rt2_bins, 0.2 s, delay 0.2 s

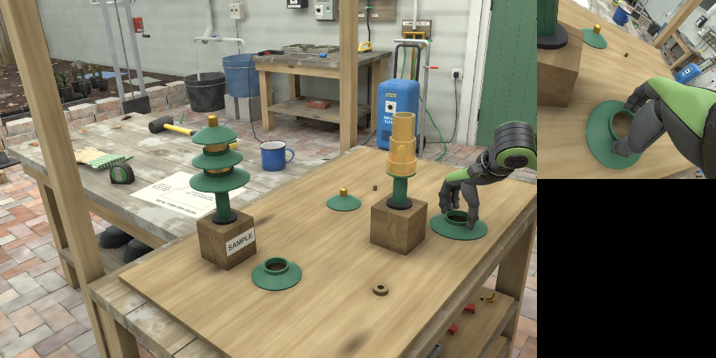R 536 -514 43, 0 0 -100, 27 -96 0, 62, tips 15 10 125, 21 85 126, 4 89 125, -12 89 122. Base. Camera 947 356 546, 0 -92 -40, -100 3 -7

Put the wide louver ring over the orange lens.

0 128 128 128 128 128 128 95 128 129 128 128 129 128 128 125 128 128 124 128 128 128 128
